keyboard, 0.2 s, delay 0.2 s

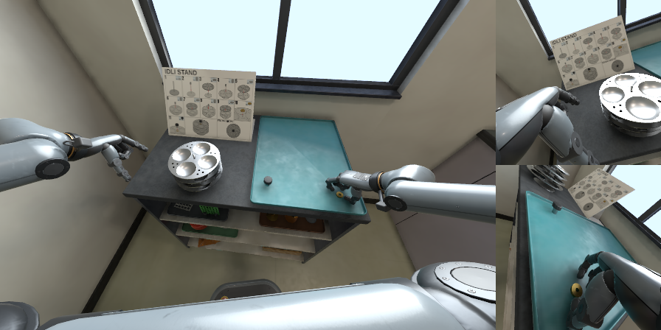R 341 543 315, -1 100 1, -60 -2 80, 22, tips 17 20 107, 26 73 109, 6 44 75, -13 40 67. L -354 390 339, 31 95 1, 7 -2 -100, 70, tips 17 13 121, 29 -105 124, 6 -43 74, -13 -40 67. Base. Head -5 50. Camera 546, 0 77 64, 100 0 0

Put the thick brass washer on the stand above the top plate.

R> x17 thumb 0 2 0
